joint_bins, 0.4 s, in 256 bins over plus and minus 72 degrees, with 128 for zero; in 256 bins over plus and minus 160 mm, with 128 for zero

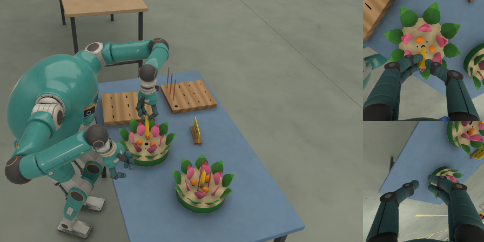R joints 35 97 27 101 111 -97 -46, 462 -403 1011, 27 30 -91, 22 90 37, 17, tips 0 -18 146, 12 16 146, -12 17 146. L joints 132 38 -70 96 -74 99 70, 437 -38 964, 1 2 -100, 94 -33 0, 5, tips 0 11 145, 12 -9 146, -12 -14 147. Torso joints 352. Base. Camera 783 -1255 2024, -12 75 -65, 97 22 8

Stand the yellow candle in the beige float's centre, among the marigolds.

128 128 128 128 128 128 128 35 128 128 128 128 128 128 128 128 128 123 126 124 131 122 123 129 0 128 128 128 128 127 129 128 129 127 128 128 128 128
